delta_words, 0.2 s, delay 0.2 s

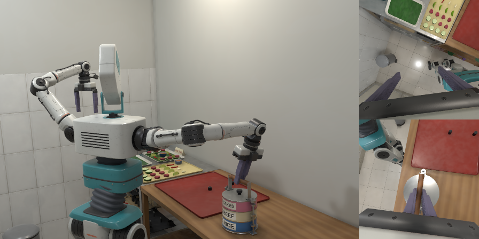R 246 534 1471, -25 95 17, 86 14 50, 17. L -561 283 2067, 0 100 0, 87 0 -49, 128. Base. Camera 1568, -1 17 99, 100 3 0

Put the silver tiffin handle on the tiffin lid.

R down 2 tipaway 0 open 17 L right 1 B500500500
